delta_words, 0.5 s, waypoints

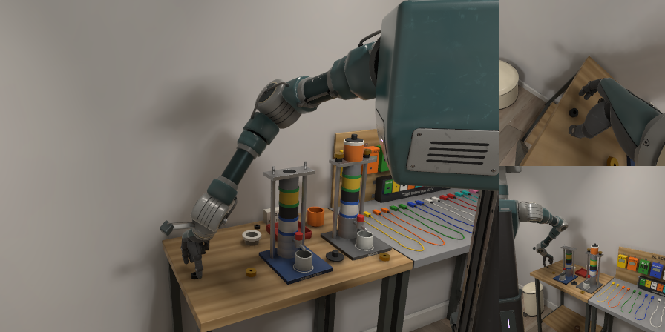R -156 560 915, 0 100 0, -45 0 89, 67, tips 15 5 125, 24 88 126, 6 87 125, -10 41 66, -21 39 59. Base. Camera 595, 0 29 96, 100 1 0

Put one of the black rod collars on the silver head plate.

R right 2 down 5 near 1 ccw 1 close 20t500511500i500490500m500488500r500500500l500500499 B500500500
